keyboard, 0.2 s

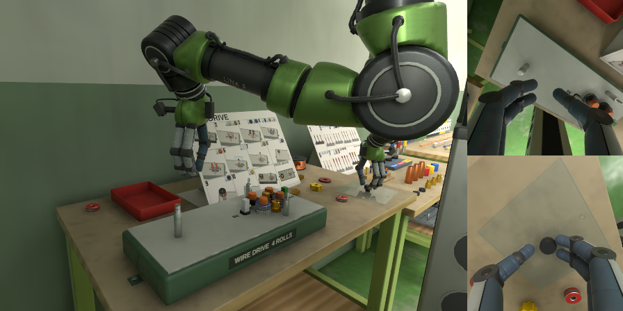R 479 328 967, 0 100 -1, 27 -1 -96, 30, tips 0 -24 145, 12 23 146, -12 23 146. L -77 167 572, 0 100 0, 37 0 93, 22, tips 0 20 146, 12 -19 146, -12 -20 147. Base. Camera 360, 1 24 97, 100 -3 0

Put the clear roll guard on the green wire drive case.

R> f4 x1 L> x1
